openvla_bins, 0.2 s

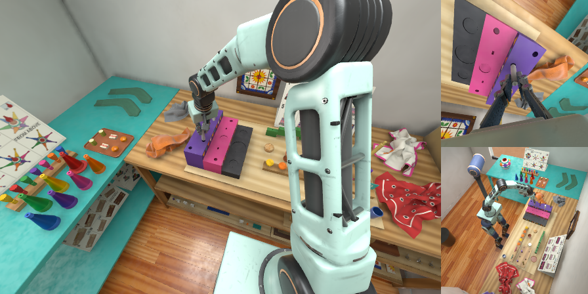R -79 -75 750, -11 39 91, -91 32 -25, 15. Base. Camera 751, 0 -62 -79

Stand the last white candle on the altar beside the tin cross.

128 130 130 128 128 128 0 128 128 128
